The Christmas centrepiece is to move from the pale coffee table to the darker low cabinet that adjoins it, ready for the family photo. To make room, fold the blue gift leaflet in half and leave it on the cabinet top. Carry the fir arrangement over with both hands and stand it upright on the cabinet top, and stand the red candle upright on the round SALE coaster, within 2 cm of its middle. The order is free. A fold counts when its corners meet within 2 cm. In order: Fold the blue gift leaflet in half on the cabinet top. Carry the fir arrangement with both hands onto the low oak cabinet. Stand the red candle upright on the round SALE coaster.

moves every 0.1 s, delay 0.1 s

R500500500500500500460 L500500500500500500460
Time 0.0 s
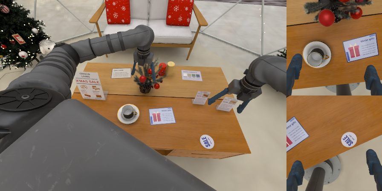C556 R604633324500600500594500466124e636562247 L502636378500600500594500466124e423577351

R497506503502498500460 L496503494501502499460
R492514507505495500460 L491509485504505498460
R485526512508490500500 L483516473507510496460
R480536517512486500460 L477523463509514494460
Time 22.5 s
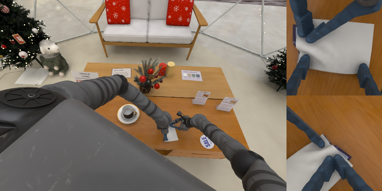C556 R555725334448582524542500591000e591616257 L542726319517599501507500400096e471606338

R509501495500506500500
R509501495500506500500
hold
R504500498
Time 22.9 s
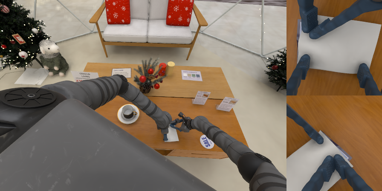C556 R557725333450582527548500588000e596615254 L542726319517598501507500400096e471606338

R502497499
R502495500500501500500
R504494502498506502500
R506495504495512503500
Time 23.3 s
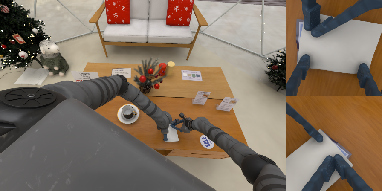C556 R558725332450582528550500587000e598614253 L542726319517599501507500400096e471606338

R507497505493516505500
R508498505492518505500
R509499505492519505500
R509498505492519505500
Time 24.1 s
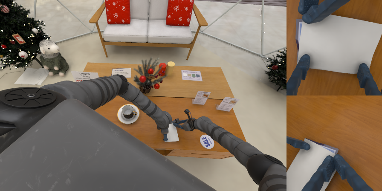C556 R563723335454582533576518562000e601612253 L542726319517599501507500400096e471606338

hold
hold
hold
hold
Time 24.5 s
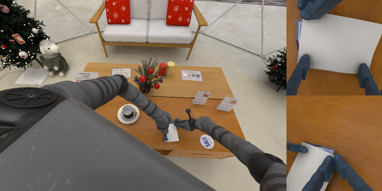C556 R564723335454582534580521557000e602611254 L542726319517599501507500400096e471606338

R500502500
R500505500
R500507500
R500508500
hold
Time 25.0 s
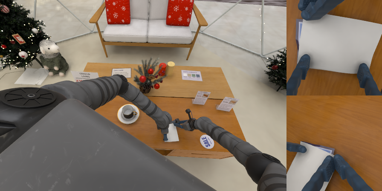C556 R564724335454582534580521557000e600612254 L542726319517599501507500400096e471606338

R499503501
R498501501500499500500
R496501502500498500500
R494501503500498500500
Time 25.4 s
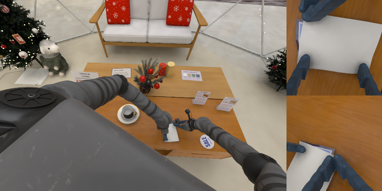C556 R563725336454582534579521557000e598613254 L542726319517599501507500400096e471606338

R493501503500497500500
R491500503500497500500
R491500503500497500500
R492500503500497500500
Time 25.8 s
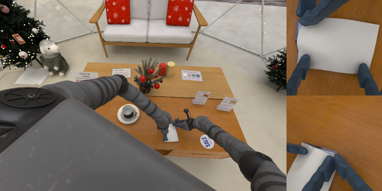C556 R561725337453582532577521560000e596614255 L542726319517599501507500400096e471606338

R493500503500497500500
hold
hold
hold
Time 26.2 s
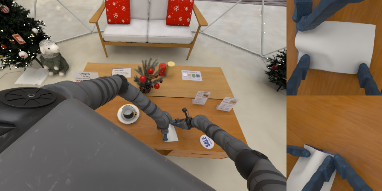C556 R559725337452582531576521562000e594614257 L542726319517599501507500400096e471606338

hold
R500502501505500493500
R500503501509500488500
R500503500511500486500e520483504
R499503500510500488500
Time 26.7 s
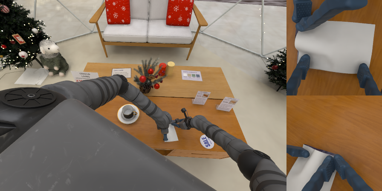C556 R559726338457584534577514562000e597613257 L542726319517598501507500400096e471606338

R498504500509500489500
R500503499507499492500
hold
R501503498 L499500500
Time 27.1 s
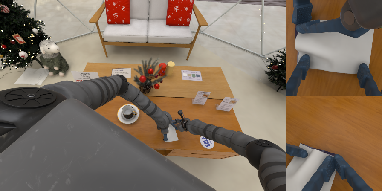C556 R559726338468584543578497563000e599603265 L542726319517598501507500400096e471606338

L499494500
L500488501
L503482501
L507483501
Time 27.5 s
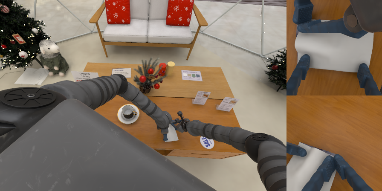C556 R559726338469584545577495563000e598601267 L542725319517599501507500400096e471606338

L512488501
L517493502
L519498502
L516503501
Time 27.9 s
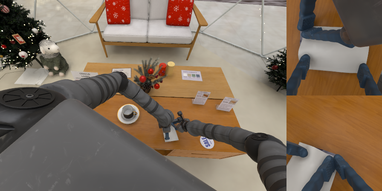C556 R559726338469584545577495563000e598601267 L545720319517598501507500400096e472604340

L509508501
L502510500500499500500
L497510500500497500500
L494509500500496500500
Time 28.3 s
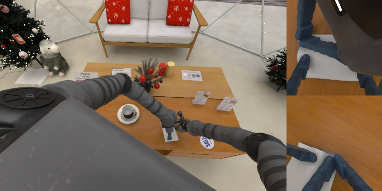C556 R559726338469584545577495563000e598601267 L549722320517599501507500400096e476605338

L492507499500496500500
L490505499500497500500
L489502499
L489501499e492498504
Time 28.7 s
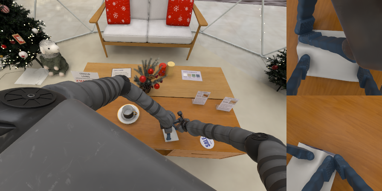C556 R559726338469584545577495563000e598601267 L546724319517599502511500401096e474606337

L489500499e492497504
L491500500e493498504
L493500500e495499502
Le497499501
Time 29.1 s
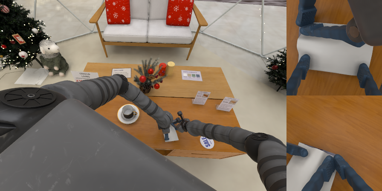C556 R559726338469584545577495563000e598601267 L543724319517599502512500401096e471606338

hold
hold
hold
L504498501498499500500
R501504498e501508492 L508496502496499499500
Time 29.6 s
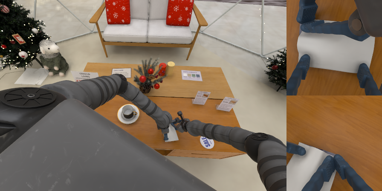C556 R559726338469584545577495563000e598601267 L542724319517599502512500401096e471606338

Re501509492 L511497502
R501505498 L510500502
L508504500
L504506501499500500500
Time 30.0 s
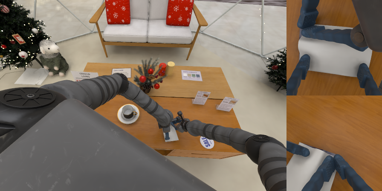C556 R559726338469584544577495563000e599602266 L545724320518598499513497401096e472605338

L501508500
L501507500
L500505500
hold
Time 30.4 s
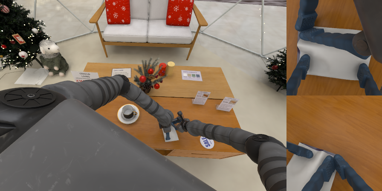C556 R559726338469584545577495563000e599602267 L546725320518598498513496401096e474606337

L498504500500499500500
L496503500499498500500
L495503499499497500500
L493503499499496500500
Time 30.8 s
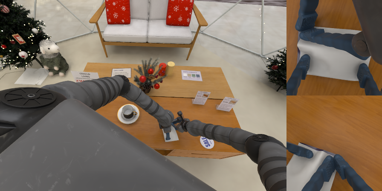C556 R559726338469584545577495563000e599602267 L546726320518598500514497401096e474607337

L492503499499495500500
L491503499
L493503499498496500500
hold
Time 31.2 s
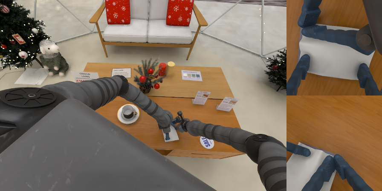C556 R559726338469584545577495563000e599601267 L544726320518598501518497402096e472607337

hold
hold
L497501499
L496500499
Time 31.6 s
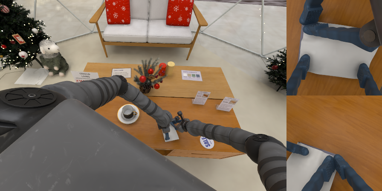C556 R559726338469584545577495563000e599601267 L544726320518598500519497402096e471607337

L496498499
R500504498e501506494 L496496500
R499499497e507505490 L497492500
R500493497500500500500e513504486 L499488500500500500500
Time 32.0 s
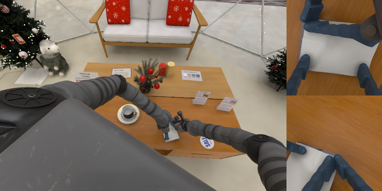C556 R559726338469584544577495564000e599602266 L542725320518598500520496402096e470607338

R500486498e519502483 L500482500
R501479500 L500478500
R502480497501497500500 L500478500
R505485493500493500500e517487497 L501480500
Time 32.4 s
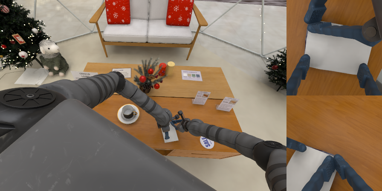C556 R558721337468584544577496564000e604603261 L542719319518598500520496402096e468604340

R506488489500489501500e517496487 L501482500
R506489484499486503500e519507473 L500485500
R506488480499483504500 L500488500
R506487478499481505500 L500492500
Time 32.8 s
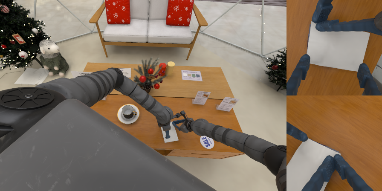C556 R560718333463584539569497572000e609601258 L542713319518598500520496402096e467601343

R506488479500482505500
R504491485500487504500
R502495492
hold
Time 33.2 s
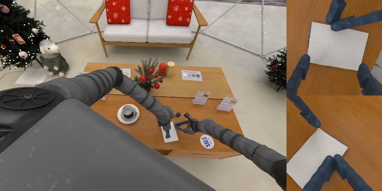C556 R562714327453582531555500583000e614605248 L542712319518598500520496402096e466600344

hold
hold
R501499500 L500499501500499500528
R506496500501504500500 L498494504501496498500
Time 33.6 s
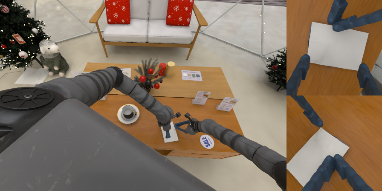C556 R562714326452582531554501584000e614605247 L542712319518598500520496402096e466600344

R512492501501508500500 L494487508503492496500e485495506
R519488501501513500500 L490480513504487494500
R524483502501516501500 L487474516505484492500
R528482501501519501500 L485471518506481491500
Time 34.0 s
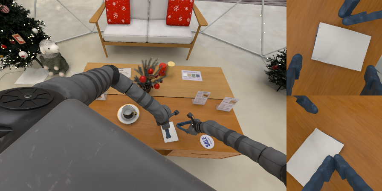C556 R566711327455582536562500579000e618602246 L540707322522597505529498404124e462599345

R529480501501520501500 L484469519507480490500
R528480501501520502500e521475494 L485469520507480490500
R527480501501519502500 L485471521507480490500
R527480500501520502500 L485474522507480490500
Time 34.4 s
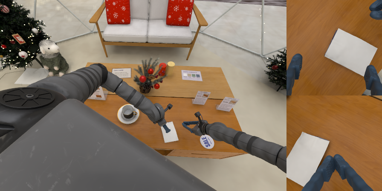C556 R576705327463581546578500563000e625593245 L535698328530594517549500413124e449598346

R528480501502520501500 L484478526507480490500
R528482502502518501500 L482483532508481490500e469501494
R525485502502515500500 L480488538509483491500e471499494
R517490502501510500500 L478496544510486493500e474499494
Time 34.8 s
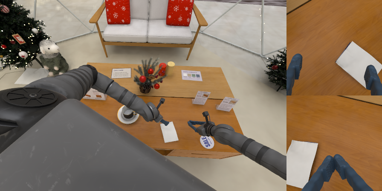C556 R584699327472580554589500546000e629596233 L530691337535588532567500426124e437598344

L478502546510487494500e477500493
L478507548510488494500e481502493
R501500500 L479509549510488494500e484503493
L478509549510488494500e486504493
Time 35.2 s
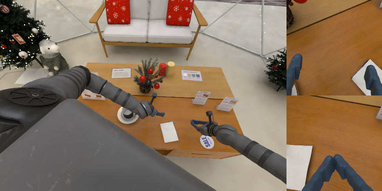C556 R587697328476579556592500540000e630598228 L523691352535582546578502437124e430598342

L479509549510488494500e488505493
L478510548509488494500e491506493
L478510548510488494500e493506493
L478510548510488494500
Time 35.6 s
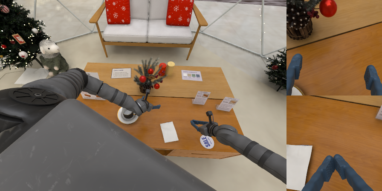C556 R587697328476579556592500540000e630598228 L516694368533574559586503449124e426600340

L478509548510489494500
L478510548509489494500
L479509547509489494500
L481508541508489495500e506509495
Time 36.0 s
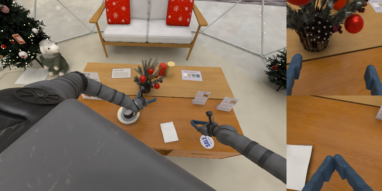C556 R587697328476579556592500540000e630598228 L509697384529565571592502460124e425602338

L485506534507491496500
L490504522505494497500
hold
hold
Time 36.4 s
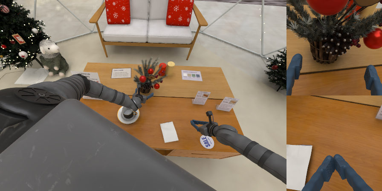C556 R587697328476579556592500540000e630598228 L504700395525558578595500469124e427605336

hold
hold
L500504504
L500509508
L500516514
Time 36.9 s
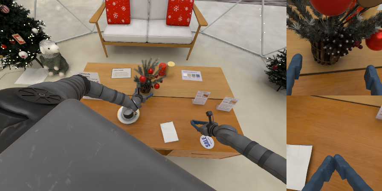C556 R587697328476579556592500540000e630598228 L504700395525557578595500470124e427605336

L500520517
L500523519
L500523519
L501522521
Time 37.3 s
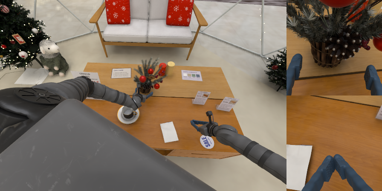C556 R587697328476579556592500540000e630598228 L504706400525557578595500470124e431608335

L501520522e525507500
L502517523
L502513524
L503511524
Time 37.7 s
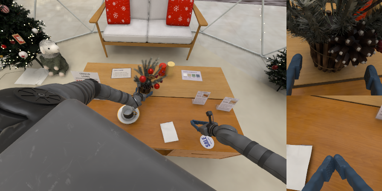C556 R587697328476579556592500540000e630598228 L504712408525557578595500470124e439611335

L504508525
L505507525
L506505524
L506505521
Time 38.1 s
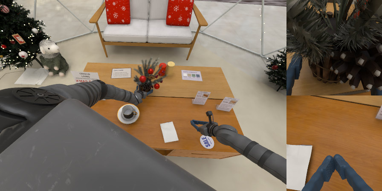C556 R587697328476579556592500540000e630598228 L505716416525557578595500470124e447613334

L505504517
L504502511
L502501506
hold
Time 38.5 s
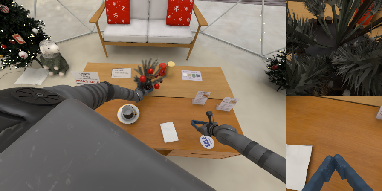C556 R587697328476579556592500540000e630598228 L507717422525557578595500470124e455614333

hold
hold
hold
L500501501500500500474
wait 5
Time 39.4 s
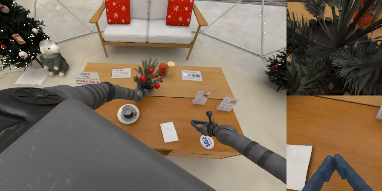C556 R587697328476579556592500540000e630598228 L507717422525557578595500470124e456614333

hold
hold
hold
hold
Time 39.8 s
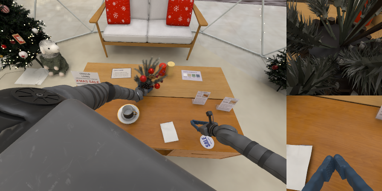C556 R587697328476579556592500540000e630598228 L507717422525557578595500470107e456614333

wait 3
Le498503497
Le496507493
Le495510490
Le494511488
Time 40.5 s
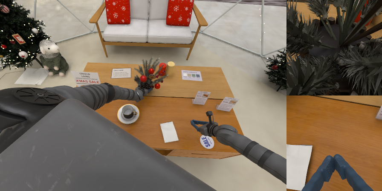C556 R587697328476579556592500540000e630598228 L507717422525557578595500470107e456615332

Le495511488
Le496511487
Le497511487
Le499511486
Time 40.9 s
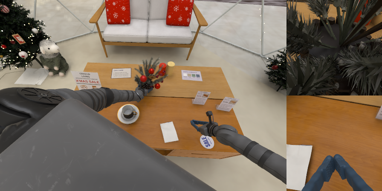C556 R587697328476579556592500540000e630598228 L507717422525557578595500470107e454619328

Le500511486
Le501511486
Le502510486
Le503510486
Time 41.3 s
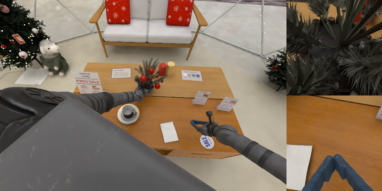C556 R587697328476579556592500540000e630598228 L507717422525557578595500470107e454622324

L503500495500501500500
L507500489500503500500
L514500481500505500500
L520500475500506500500
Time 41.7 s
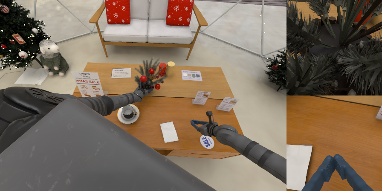C556 R587697328476579556592500540000e630598228 L508717421526557578595500468106e454625320

L524500472500507500500
L525500469500508500500
L525500469500509500500
L525500469500509500500
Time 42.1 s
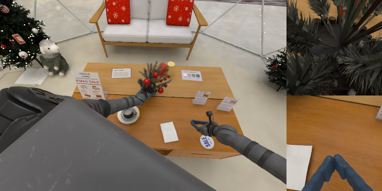C556 R587697328476579556592500540000e630598228 L516717412532557575592500461106e450627316

L525500469500508500500
L526500468500508500500
L526500468500508500500
L525500468500508500500
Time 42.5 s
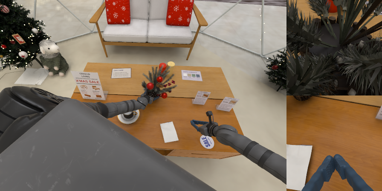C556 R587697328476579556592500540000e630598228 L524717401539557572588500452106e447629313

L525500469500508500500
L525500469500509500500
R496500507 L522500473500512500500
R490501518 L518500478500517500500
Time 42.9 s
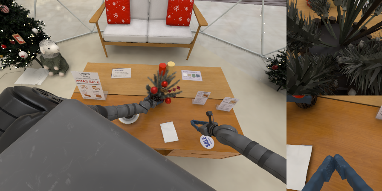C556 R587697328476579556592500540000e630598228 L532717391546557568583500444106e446630310

R483505530501500501500 L514500483500521500500
R477510538502500501500 L512500486500523500500
R474517537505499502500 L510500486500524500500
R473523534507498503500 L510500485500524500500
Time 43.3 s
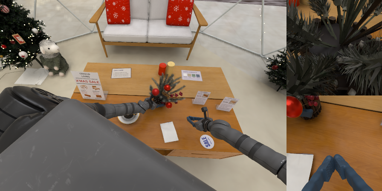C556 R582699337475578557592500540000e626600235 L537717386560557556568500427106e443629312

R473529528509498504500 L510500486500524500500
R473532526509498504500 L510500486500524500500
R473533525509498504500 L510500486499524500500
R474532525510498504500 L510500485499524500500
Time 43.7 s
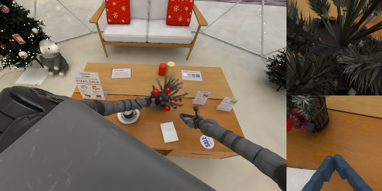C556 R573708346470572563591501542000e615606245 L541717381573557538546500411106e443627315

R477526525508498503500 L510500485499524500500
R480520523506499502500 L510500485500524500500
R481513522 L509500486500522500500
R481511518 L507499488500518500500
